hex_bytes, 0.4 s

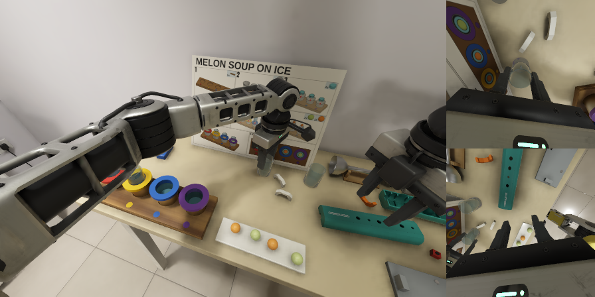R 270 277 164, 0 100 1, 25 0 -97, 46. L 130 386 375, 0 100 0, -70 0 -71, 41. Base. Head 10 42. Camera 441, 0 67 74, 100 0 0

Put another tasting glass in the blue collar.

80080080080080080095A7E982C62E800800800AB9800800800800800
